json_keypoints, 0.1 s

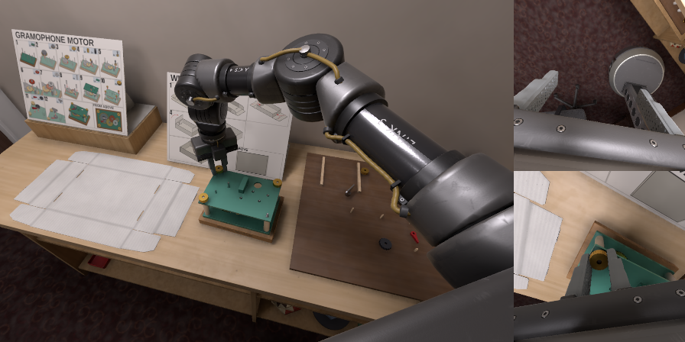R 621 -58 113, -1 0 -100, 14 -99 0, 23. L 295 459 312, 0 0 -100, 0 -100 0, 110. Base. Head -17 48. Camera 125 -23 646, 64 -19 -75, -29 -96 0
{"right": {"points": [621.4, -57.7, 233.3, 617.8, -36.5, 113.4, 623.8, -78.7, 113.3]}, "left": {"points": [294.9, 458.8, 431.5, 294.8, 393.5, 311.6, 294.8, 523.5, 311.4]}, "base": [0.0, 0.0, 0.000], "head": [-0.294, 0.842]}

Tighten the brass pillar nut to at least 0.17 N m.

{"right": {"points": [622.6, -57.8, 233.2, 628.9, -39.8, 113.3, 615.2, -75.0, 113.2]}, "left": {"points": [295.5, 458.9, 431.1, 295.4, 393.7, 311.3, 295.4, 523.7, 311.0]}, "base": [0.1, 0.0, 0.000], "head": [-0.295, 0.842]}
